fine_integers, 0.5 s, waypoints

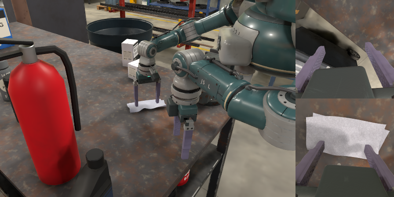R 361 -233 911, 0 0 -100, -99 -17 0, 80. L 317 134 1011, 0 0 -100, 0 -100 0, 80. Camera 467 591 1440, -11 -84 -53, -99 13 1
36135,-23332,91078,-24013,20235,10,7971,31697,13445,101097,31414,1,-5,8000

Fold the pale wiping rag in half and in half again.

35864,-23433,89360,-23557,20773,23,7971,31679,13436,101089,31414,2,-4,8000
